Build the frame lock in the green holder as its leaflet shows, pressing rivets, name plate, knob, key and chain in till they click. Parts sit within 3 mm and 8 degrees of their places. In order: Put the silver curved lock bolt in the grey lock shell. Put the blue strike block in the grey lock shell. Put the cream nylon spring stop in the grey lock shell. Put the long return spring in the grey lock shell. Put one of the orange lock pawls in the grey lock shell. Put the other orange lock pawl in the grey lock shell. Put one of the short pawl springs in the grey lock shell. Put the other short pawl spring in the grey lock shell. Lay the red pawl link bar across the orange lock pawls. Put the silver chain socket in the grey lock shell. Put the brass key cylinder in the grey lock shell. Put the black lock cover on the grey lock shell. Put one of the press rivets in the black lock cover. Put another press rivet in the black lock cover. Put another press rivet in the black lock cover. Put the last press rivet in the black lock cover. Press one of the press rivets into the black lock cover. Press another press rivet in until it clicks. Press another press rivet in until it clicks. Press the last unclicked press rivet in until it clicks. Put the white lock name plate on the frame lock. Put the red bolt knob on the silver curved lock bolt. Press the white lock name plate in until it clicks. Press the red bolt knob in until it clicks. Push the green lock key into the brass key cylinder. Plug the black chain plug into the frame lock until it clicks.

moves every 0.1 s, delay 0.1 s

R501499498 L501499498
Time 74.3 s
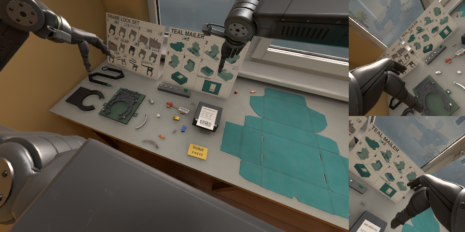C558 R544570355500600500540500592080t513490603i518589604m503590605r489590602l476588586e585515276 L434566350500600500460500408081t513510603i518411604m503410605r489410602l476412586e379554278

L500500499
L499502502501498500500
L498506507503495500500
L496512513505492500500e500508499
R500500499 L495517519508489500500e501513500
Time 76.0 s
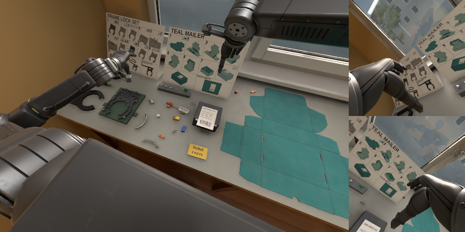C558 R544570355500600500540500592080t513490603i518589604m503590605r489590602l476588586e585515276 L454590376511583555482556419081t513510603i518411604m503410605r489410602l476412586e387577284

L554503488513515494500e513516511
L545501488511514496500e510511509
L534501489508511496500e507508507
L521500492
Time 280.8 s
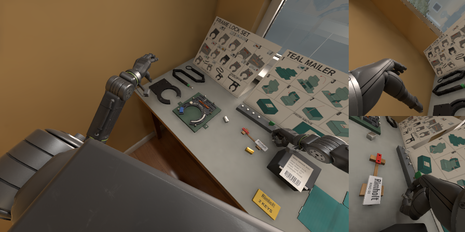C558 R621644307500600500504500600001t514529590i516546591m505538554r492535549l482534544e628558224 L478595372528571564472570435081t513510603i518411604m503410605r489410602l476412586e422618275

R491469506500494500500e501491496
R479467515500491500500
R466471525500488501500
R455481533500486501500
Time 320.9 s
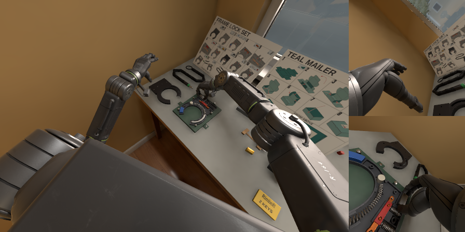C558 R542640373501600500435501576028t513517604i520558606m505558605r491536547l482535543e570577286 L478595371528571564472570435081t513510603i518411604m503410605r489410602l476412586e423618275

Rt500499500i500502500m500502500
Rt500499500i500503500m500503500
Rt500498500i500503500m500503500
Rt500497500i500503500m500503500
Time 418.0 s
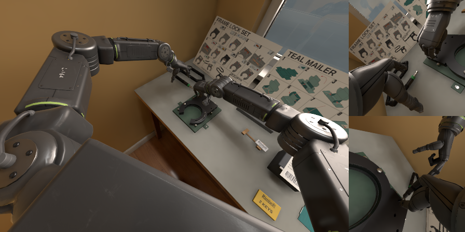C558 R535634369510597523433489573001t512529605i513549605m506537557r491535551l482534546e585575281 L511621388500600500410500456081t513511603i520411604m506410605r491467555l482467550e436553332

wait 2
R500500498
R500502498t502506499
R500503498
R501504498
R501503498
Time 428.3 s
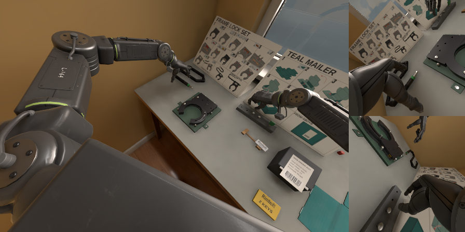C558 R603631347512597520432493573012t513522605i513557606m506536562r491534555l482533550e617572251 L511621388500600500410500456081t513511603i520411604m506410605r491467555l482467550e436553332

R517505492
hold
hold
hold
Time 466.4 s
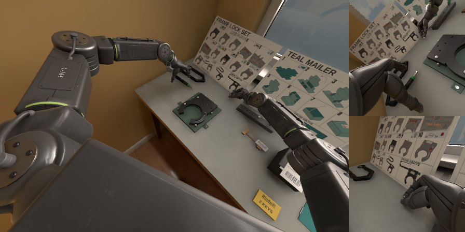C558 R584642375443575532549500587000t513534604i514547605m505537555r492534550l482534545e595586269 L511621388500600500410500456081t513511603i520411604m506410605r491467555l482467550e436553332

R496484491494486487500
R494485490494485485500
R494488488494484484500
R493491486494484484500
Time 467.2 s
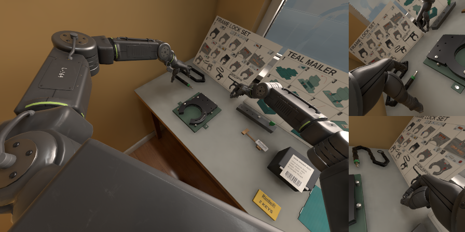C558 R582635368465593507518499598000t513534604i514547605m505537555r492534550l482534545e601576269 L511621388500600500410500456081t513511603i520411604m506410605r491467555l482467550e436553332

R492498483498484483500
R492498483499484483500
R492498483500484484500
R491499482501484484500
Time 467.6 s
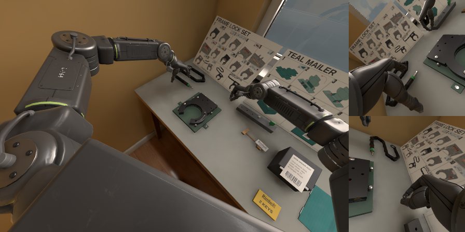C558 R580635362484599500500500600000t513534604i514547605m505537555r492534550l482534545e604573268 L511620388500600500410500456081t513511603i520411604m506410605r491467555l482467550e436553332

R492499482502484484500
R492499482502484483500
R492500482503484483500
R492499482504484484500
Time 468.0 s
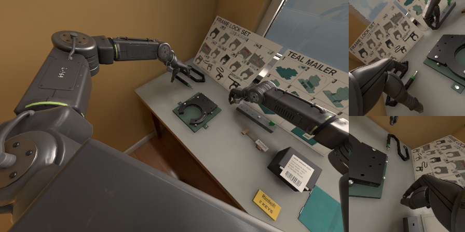C558 R578635357503600501481499598000t513534604i514547605m505537555r492534550l482534545e607571266 L511620388500600500410500456081t513511603i520411604m506410605r491467555l482467550e436553332

R491500482505484484500
R492499481505484485500e507494494
R492500481506484485500
R492500481507484485500
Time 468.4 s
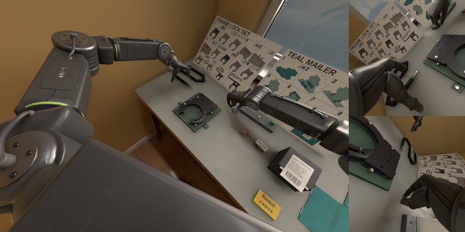C558 R576635351521597509463500593000t513534604i514547605m505537555r492534550l482534545e610569263 L511620388500600500410500456081t513511603i520411604m506410605r491467555l482467550e436553332

R493501481508484485500
R493501481508484486500
R493503481509484486500
R494505482510484486500
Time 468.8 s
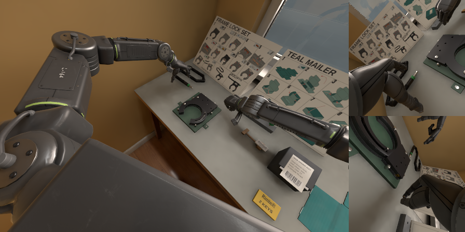C558 R574635346535591523446500584000t513534604i514547605m505537555r492534550l482534545e613569260 L511621388500600500410500456081t513511603i520411604m506410605r491467555l482467550e436553332

R495508484510485487500
R495510485511484488500
R496512486511485488500
R496512486511485489500
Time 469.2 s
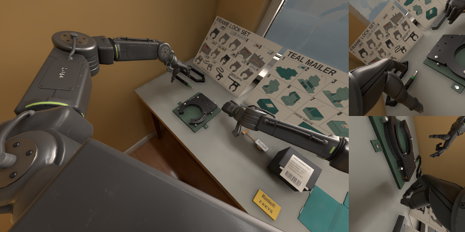C558 R572637341543581540432500573000t513534604i514547605m505537555r492534550l482534545e615573255 L511621388500600500410500456081t513511603i520411604m506410605r491467555l482467550e436553332

R497511488511487490500
R497510490510489493500
R498508492508491494500
R498506493506493496500
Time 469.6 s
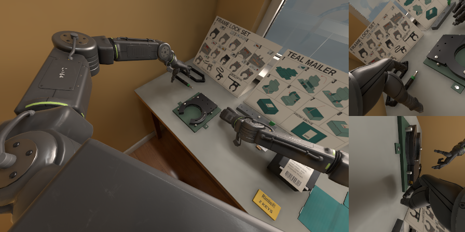C558 R571641338544570556421501561000t513534604i514547605m505537555r492534550l482534545e616578249 L511621388500600500410500456081t513511603i520411604m506410605r491467555l482467550e436553332

R499504495504495497500
hold
hold
hold
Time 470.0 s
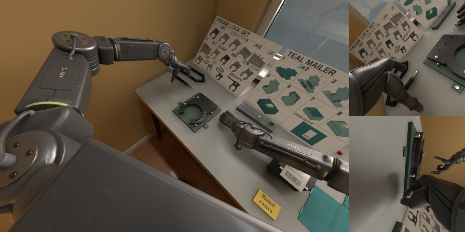C558 R570643337543565563417500556000t513534604i514547605m505537555r492534550l482534545e616581246 L511621388500600500410500456081t513511603i520411604m506410605r491467555l482467550e436553332

hold
hold
hold
hold
hold
hold
R500500500
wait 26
R500500499500499500500
R500501499500498500500
R500502499501497500500
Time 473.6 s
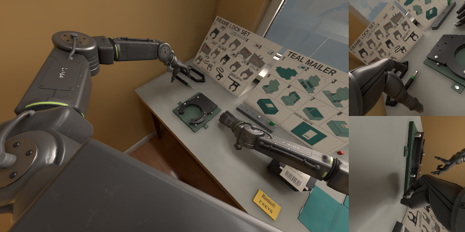C558 R570643337543565563417500556000t513534604i514547605m505537555r492534550l482534545e616581246 L511621388500600500410500456081t513511603i520411604m506410605r491467555l482467550e436553332

R500502499501497500500
R501502499501497500500
R501501499500497500500
R500502499500497500500
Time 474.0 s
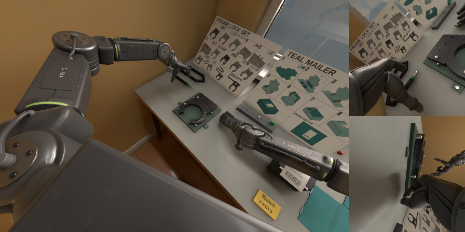C558 R570644337540564565415500553000t513534604i514547605m505537555r492534550l482534545e616581246 L511621388500600500410500456081t513511603i520411604m506410605r491467555l482467550e436553332

R500502499500497500500
R500503499500497500500
R500503499
R500503499500498500500
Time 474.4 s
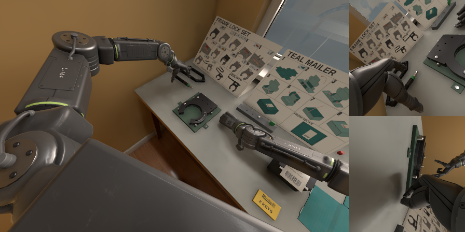C558 R571645337538564566413500550000t513534604i514547605m505537555r492534550l482534545e616581246 L511621388500600500410500456081t513511603i520411604m506410605r491467555l482467550e436553332

R500503499
hold
hold
hold
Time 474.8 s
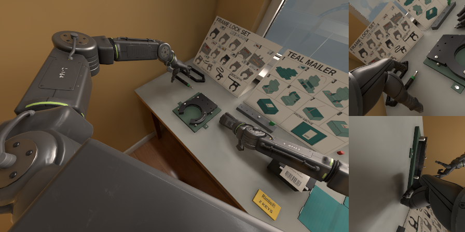C558 R571646337537564567412500548000t513534604i514547605m505537555r492534550l482534545e616582245 L511621388500600500410500456081t513511603i520411604m506410605r491467555l482467550e436553332

hold
Rt501503499i501497499
Rt500501500i500499500
Rt500499500i500501500
Rt500499500i500502500
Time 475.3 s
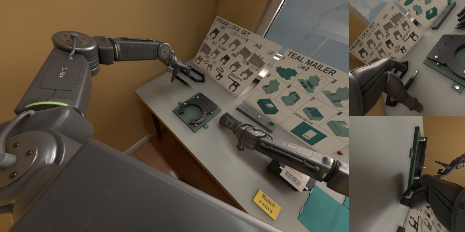C558 R571646337537564567412500548000t513533605i514548605m505537555r492534550l482534545e616582245 L511621388500600500410500456081t513511603i520411604m506410605r491467555l482467550e436553332

Rt500498500i500502500
Rt500497500i499503500
Rt500490500i499508500m500500502r500500502l500500501
Rr500500503
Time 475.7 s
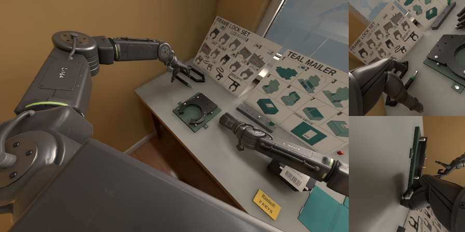C558 R571646337537564567412500548001t513531605i513551605m505537555r492534550l482534545e616582245 L511621388500600500410500456081t513511603i520411604m506410605r491467555l482467550e436553332

Rm500498504r500500503
Rr500500503l501498503
Rt500498500m500499503
Rr500500502
Rl500500501
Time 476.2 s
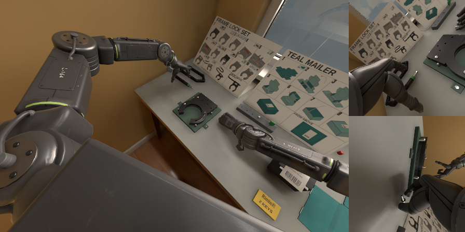C558 R571646337537564567412500548011t513522605i513557605m505535560r492534554l483532548e616582245 L511621388500600500410500456081t513511603i520411604m506410605r491467555l482467550e436553332

Rm500501501r500500501l500500501
R500498500m500501501
R500496500m500501501l500500501
R500492499m500501501
R500487499m500501501e503490503
R500486499m500501501l500501501e504487504
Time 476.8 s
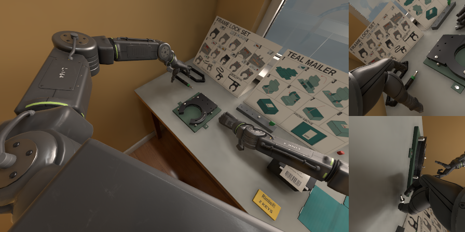C558 R571645337537564567412500548013t513521605i513558605m505536561r492534555l482532549e616581246 L511621388500600500410500456081t513511603i520411604m506410605r491467555l482467550e436553332

R500490500499501501500m500500501
R500494500496502503500
R501497501493504505500
R502498501489506507500
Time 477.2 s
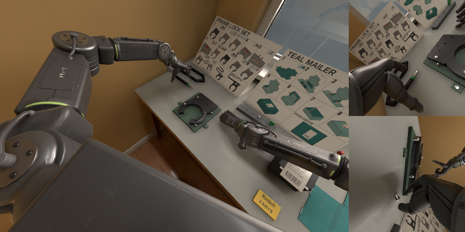C558 R571641337537566566413500549013t513521605i513558605m505536562r492534555l482533550e618577247 L511621388500600500410500456081t513511603i520411604m506410605r491467555l482467550e436553332

R503498502486507509500
R504498502484508510500
R504497503484509511500
R505497503483509512500
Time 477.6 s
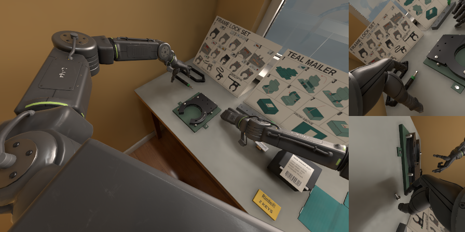C558 R571641338534578553417499555013t513521605i513558605m505536562r492534555l482533550e617570252 L511621388500600500410500456081t513511603i520411604m506410605r491467555l482467550e436553332

R505498502483510513500
R505498502484509513500
R504498502484509513500
R504498502484509514500
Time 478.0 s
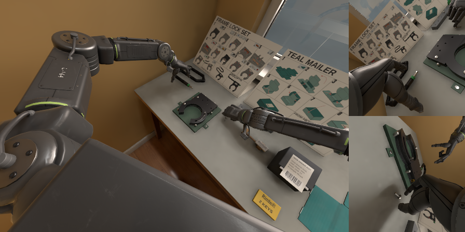C558 R573642338527590533423499564013t513521605i513558605m505536562r492534555l482533550e615560259 L511621388500600500410500456081t513511603i520411604m506410605r491467555l482467550e436553332

R506497504486510513500e480467526 Le503501501
R508497505487511513500e495497506
R507497503487510514500
R505499500487509516500
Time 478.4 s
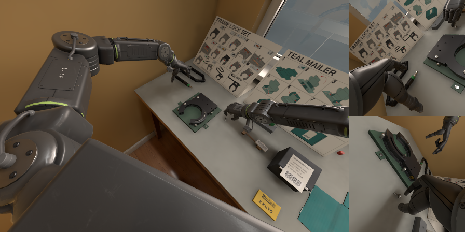C558 R575642339515598515431500572013t513521605i513558605m505536562r492534555l482533550e611550266 L511621388500600500410500456081t513511603i520411604m506410605r491467555l482467550e436553332

R504499499487508517500
R505499500488509518500
R505499501488509518500
R505499501488509518500
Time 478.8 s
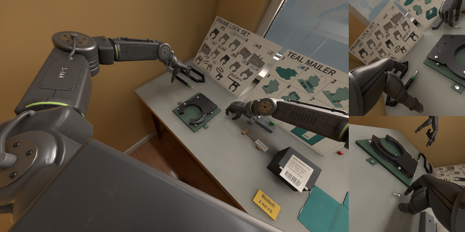C558 R576642339498600499439499579013t513521605i513558605m505536562r492534555l482533550e613561262 L510621388500600500410500456081t513511603i520411604m506410605r491467555l482467550e436553332

R505500501489509518500
R506500501490509518500
R506501501490509518500
R506501501490509518500
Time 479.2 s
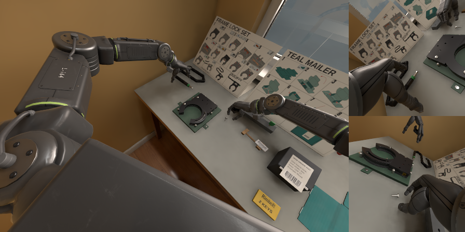C558 R577642340476596487448499585013t513521605i513558605m505536562r492534555l482533550e612569260 L511621388500600500410500456081t513511603i520411604m506410605r491467555l482467550e436553332

R505501501491508516500
R505500500493508515500
R504500500495506512500
R503500500496505510500
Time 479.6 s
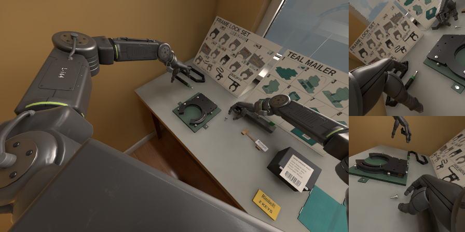C558 R578642340456588480457499590013t513521605i513558605m505536562r492534555l482533550e610575261 L511621388500600500410500456081t513511603i520411604m506410605r491467555l482467550e436553332

R502500499497503507500
R501500499498503505500
hold
hold
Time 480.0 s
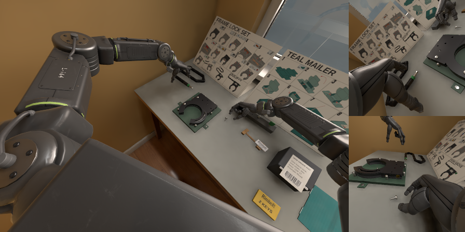C558 R579642340447582479461499592013t513521605i513558605m505536562r492534555l482533550e608577261 L511621388500600500410500456081t513511603i520411604m506410605r491467555l482467550e436553332

hold
hold
hold
hold
hold
hold
hold
hold
hold
hold
hold
R500499499
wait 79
R498499499500498500500t500498500i500502500
R497499499500496499500
R494499498501492498500
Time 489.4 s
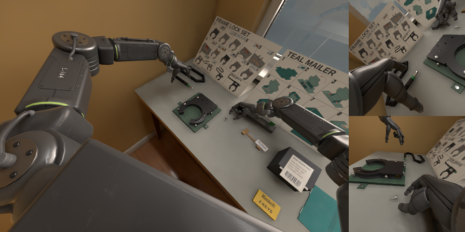C558 R579642340446582479462498592013t513521605i513558605m505536562r492534555l482533550e608578261 L511621388500600500410500456081t513511603i520411604m506410605r491467555l482467550e436553332

R492499498502489497500
R489499498503485496500
R487499498503483495500
R487499497503483495500
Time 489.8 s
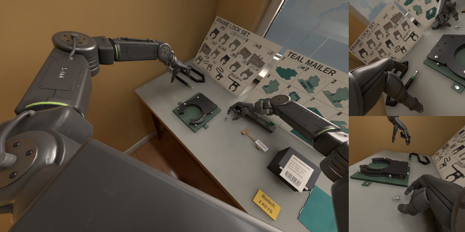C558 R577642340451583474451498587016t513519605i513559605m505536562r492534555l482533550e605578264 L511621388500600500410500456081t513511603i520411604m506410605r491467555l482467550e436553332

R488500497503484495500
R491505497502487496500
R493509498501491498500
R496510498501495499500
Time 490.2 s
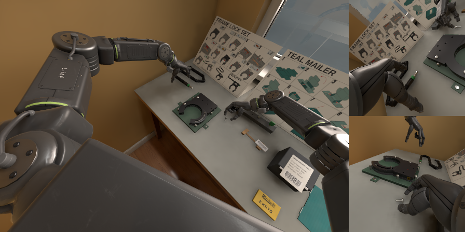C558 R573643339461587469436498577016t513519605i513559605m505536562r492534555l482533550e601578268 L511621388500600500410500456081t513511603i520411604m506410605r491467555l482467550e436553332

R499508498
R500505498
hold
hold
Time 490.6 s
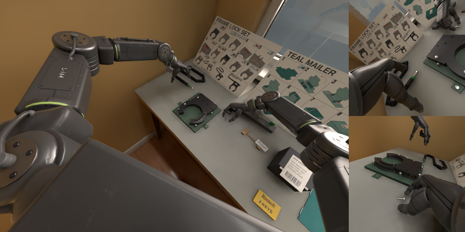C558 R573646339463587468432498574016t513519605i513559605m505536562r492534555l482533550e598580270 L511621388500600500410500456081t513511603i520411604m506410605r491467555l482467550e436553332

hold
Rt499500500
hold
hold
hold
Rt498499499
hold
hold
Rt498500500
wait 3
Rt497500501
hold
hold
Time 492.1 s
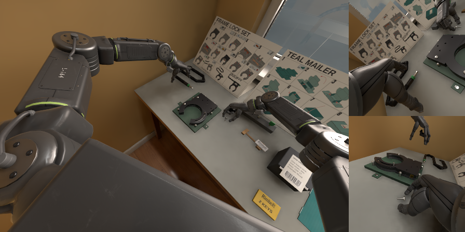C558 R573646340463587468432499574016t513519604i513559605m505536562r492534555l482533550e598580270 L511621388500600500410500456081t513511603i520411604m506410605r491467555l482467550e436553332

hold
hold
hold
hold
Rt497500499
hold
hold
hold
hold
Rt496500500
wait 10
Rt498503500i499497500
Rt499504500i499495500
Rt500505500i500495500
Rt500505500i501495500
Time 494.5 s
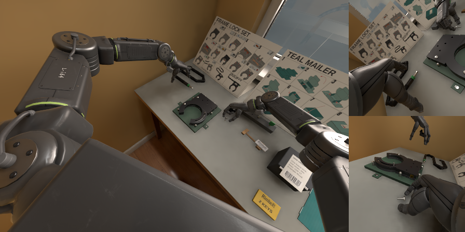C558 R573646340463587468432499574014t513520605i512557605m505536562r492534555l482533550e598580270 L511621388500600500410500456081t513511603i520411604m506410605r491467555l482467550e436553332

Rt499505500i500495500
Rt499505500i500495500
Rt499506500i501495500
Rt499506500i501494500
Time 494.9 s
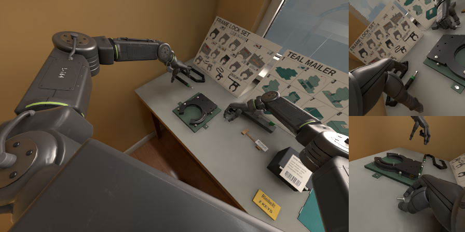C558 R573646339463587468432499574007t514524605i513551606m505536562r492534555l482533550e598580270 L511621388500600500410500456081t513511603i520411604m506410605r491467555l482467550e436553332

Rt499507499i501494500
Ri500497500
Rt499507498i501495498m500500499l500500499
Rt499507498i501493497m500500498r500500498l500500498
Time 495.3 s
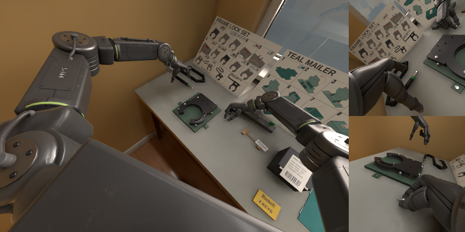C558 R573646340463587468432499574002t514527605i514548607m505536562r492534555l482533550e598580270 L511621388500600500410500456081t513511603i520411604m506410605r491467555l482467550e436553332

Rm500500497
Rm500500497r500500498l501500498
Rt499507498i501494498m500500497r500500498l501500498
hold
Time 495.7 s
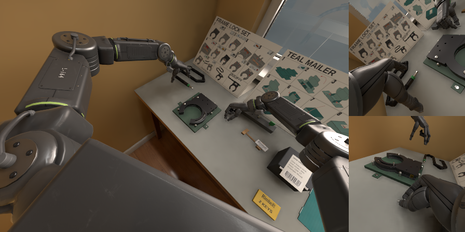C558 R573646339463587468432499574000t514529605i514546605m505536559r492534553l482533548e598580270 L511621388500600500410500456081t513511603i520411604m506410605r491467555l482467550e436553332

Rm500500498r500500498l500500498
hold
hold
Rt499506498r499501499l500501499
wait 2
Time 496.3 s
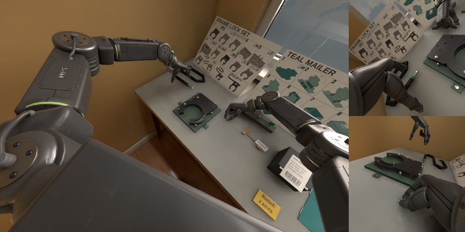C558 R573646339463587468432499574000t514529605i514546605m505537557r492534551l482533546e598580270 L511621388500600500410500456081t513511603i520411604m506410605r491467555l482467550e436553332

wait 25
Rt500506498m500501499
hold
hold
Rt500505499i500496499
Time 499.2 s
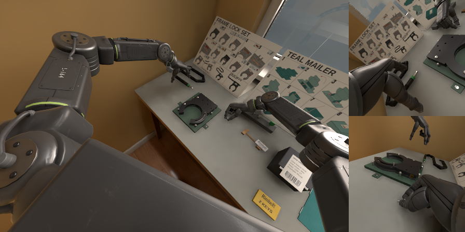C558 R573646339463587468432499574000t514529604i514546605m505537556r491535550l482534545e598580270 L511621388500600500410500456081t513511603i520411604m506410605r491467555l482467550e436553332

Rm500499501
Rl500500501
Ri501495498
hold
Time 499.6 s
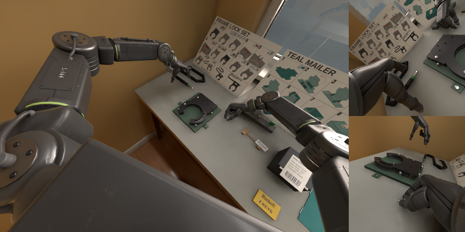C558 R573646339463587468432499574000t514529605i513547606m505537557r491535550l482534545e598580270 L511621388500600500410500456081t513511603i520411604m506410605r491467555l482467550e436553332

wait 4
Ri501494498
Rt500506498
Rm500500499l501500499
hold
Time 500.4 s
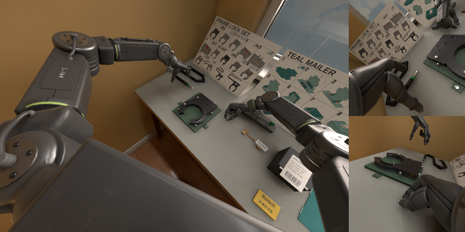C558 R573646339463587468432499574000t515529605i514546605m505537557r491535550l482534546e598580270 L511621388500600500410500456081t513511603i520411604m506410605r491467555l482467550e436553332

Rt500505499i500495499
hold
Rm500500501l500500501
hold
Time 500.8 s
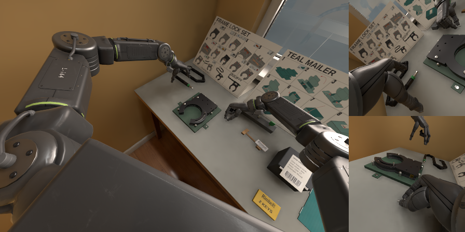C558 R573646339463587468432498574000t515529605i513547606m505537556r491535550l482534545e598580270 L511621388500600500410500456081t513511603i520411604m506410605r491467555l482467550e436553332

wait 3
Rt500506498i501494497
Rm500500499l501500499
Ri501494498
Rt500505499i501495499
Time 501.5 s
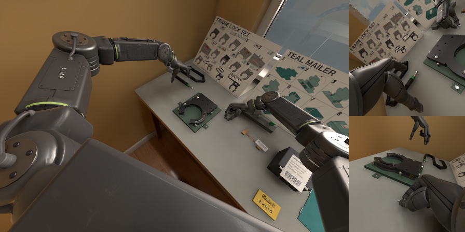C558 R573646339463587468432499574000t515529605i514546605m505537557r491535550l482534546e598580270 L511621388500600500410500456081t513511603i520411604m506410605r491467555l482467550e436553332

Ri501494498
hold
hold
Rt500506498
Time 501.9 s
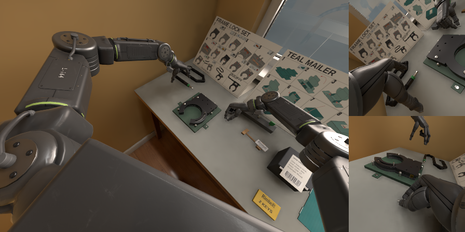C558 R573646339463587468432499574000t515529605i514546605m505537556r491535550l482534545e598580270 L511621388500600500410500456081t513511603i520411604m506410605r491467555l482467550e436553332

hold
hold
Rt500505499i501496499
hold
Rm500500501l500500501
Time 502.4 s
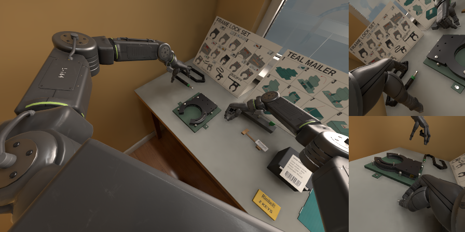C558 R573646339463587468432499574000t515529605i514546605m505537556r491535550l482534545e598580270 L511621388500600500410500456081t513511603i520411604m506410605r491467555l482467550e436553332

Ri500495498
hold
Rt500505498i501493498
Rm500500499l501500500
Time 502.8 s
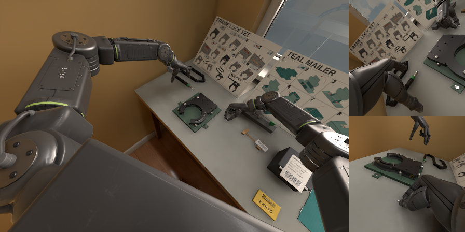C558 R573646339463587468432499574000t515529605i514546605m505537557r491535550l482534546e598580270 L511621388500600500410500456081t513511603i520411604m506410605r491467555l482467550e436553332

Ri501494498
Rt499505499i500495498
hold
Rm500500501
